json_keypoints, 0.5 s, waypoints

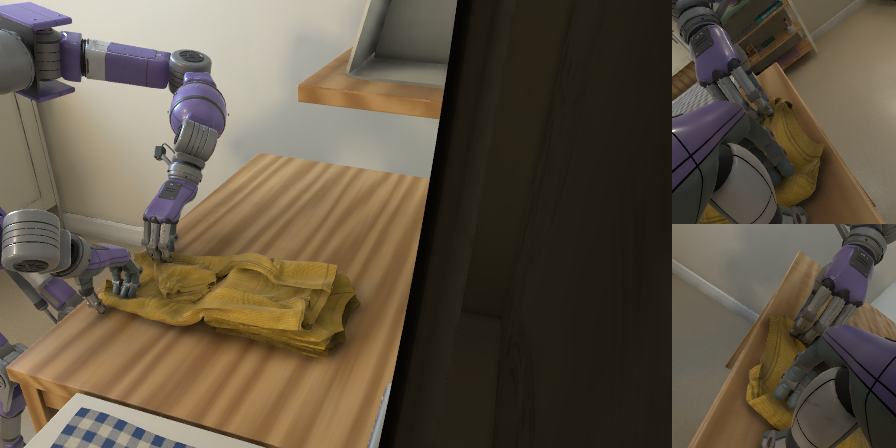R 516 -142 17, 0 11 -99, -3 99 11, 29, tips 15 25 124, 21 70 126, 4 68 126, -12 69 122. L 501 19 17, 1 -11 -99, -9 99 -11, 29, tips 15 -25 124, 21 -69 125, 4 -68 125, -13 -70 121. Base. Camera 1141 -693 592, -32 81 -49, 92 39 3
{"right": {"points": [516.0, -154.1, 136.8, 516.5, -166.1, 14.8, 514.9, -116.9, 20.0], "thumb": [15.1, 24.8, 124.4], "index": [21.0, 70.0, 125.8], "middle": [4.1, 68.4, 125.5], "ring": [-12.2, 68.8, 121.6]}, "left": {"points": [499.9, 31.8, 136.5, 498.5, 43.0, 14.6, 503.1, -5.4, 19.9], "thumb": [15.3, -24.6, 124.2], "index": [21.0, -68.9, 125.2], "middle": [3.8, -68.1, 125.4], "ring": [-12.9, -69.9, 121.2]}, "base": [0.0, 0.0, 0.000]}

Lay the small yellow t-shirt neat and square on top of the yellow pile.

{"right": {"points": [515.9, -152.2, 134.4, 515.8, -149.1, 13.3, 514.8, -117.6, 18.4], "thumb": [15.1, 31.4, 124.5], "index": [21.1, 57.4, 125.9], "middle": [4.1, 57.5, 125.6], "ring": [-12.2, 59.4, 121.6]}, "left": {"points": [499.9, 31.1, 135.0, 500.0, 28.9, 13.7, 503.2, -5.8, 19.5], "thumb": [15.4, -31.1, 124.3], "index": [21.0, -61.4, 125.2], "middle": [3.8, -58.9, 125.5], "ring": [-12.9, -62.4, 121.2]}, "base": [0.2, 0.0, 0.000]}
